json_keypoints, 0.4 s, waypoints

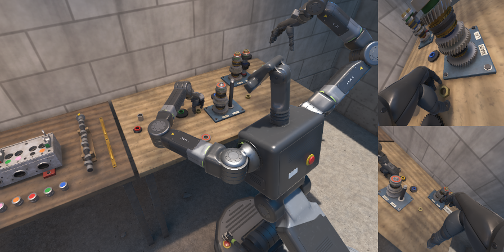R 369 -345 381, 0 0 -100, 100 0 0, 96, tips 15 -12 123, 21 106 124, 4 106 125, -13 107 122, -28 104 102. L 590 -9 23, 0 0 -100, -30 95 0, 32, tips 15 -14 124, 15 -78 126, 6 -44 74, -10 -40 66, -22 -39 60. Base. Camera -253 606 842, 62 -40 -67, -58 -81 -5
{"right": {"points": [369.6, -345.2, 500.9, 311.3, -344.8, 381.0, 427.3, -345.0, 380.8], "thumb": [15.0, -12.0, 123.1], "index": [21.1, 105.6, 124.2], "middle": [4.0, 106.3, 125.3], "ring": [-12.5, 106.7, 121.6], "little": [-28.1, 104.3, 102.2]}, "left": {"points": [590.2, -9.3, 142.7, 582.6, 15.7, 22.8, 598.0, -33.7, 22.6], "thumb": [15.0, -14.4, 124.3], "index": [14.9, -78.4, 125.5], "middle": [6.1, -43.9, 74.2], "ring": [-9.8, -40.1, 65.7], "little": [-21.5, -38.9, 59.8]}, "base": [0.0, 0.0, 0.000]}

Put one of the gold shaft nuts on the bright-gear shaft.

{"right": {"points": [369.0, -344.5, 501.3, 310.9, -344.3, 381.4, 426.9, -344.5, 381.2], "thumb": [14.9, -12.0, 123.1]}, "left": {"points": [589.5, -10.1, 134.8, 583.2, 11.8, 14.8, 596.4, -31.7, 14.7], "thumb": [15.0, -18.4, 124.3], "index": [14.9, -74.4, 125.6], "middle": [6.1, -42.9, 74.4], "ring": [-9.8, -40.2, 65.0], "little": [-20.7, -38.9, 59.0]}, "base": [-0.2, 0.0, 0.000]}
